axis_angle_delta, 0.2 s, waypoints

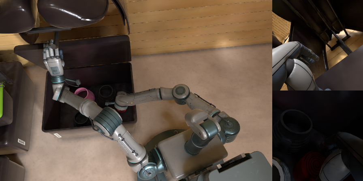R 549 186 110, -5 15 -99, 91 -41 -11, 84, tips 15 -2 122, 21 97 121, 4 97 123, -13 98 120, -28 96 101. L 696 388 649, 96 -28 4, 4 -2 -100, 71, tips 15 -5 122, 21 -91 123, 4 -90 123, -12 -91 120, -27 -91 104. Camera -65 269 1530, 41 -14 -90, -38 -92 -3

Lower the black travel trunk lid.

right position: 0.0 0.0 3.9; rotation: -0.36 0.88 -0.30 0.1; gripper: 8.4; thumb: 0.0 -0.1 0.0; index: 0.0 0.0 0.0; middle: 0.0 0.0 0.0; ring: 0.0 0.0 0.0; little: 0.0 0.0 0.0
left position: 0.0 0.0 0.0; rotation: -0.33 -0.92 0.20 0.1; gripper: 7.0; thumb: 0.0 0.0 0.0; index: 0.0 0.0 0.0; middle: 0.0 0.0 0.0; ring: 0.0 0.0 0.0; little: 0.0 0.0 0.0
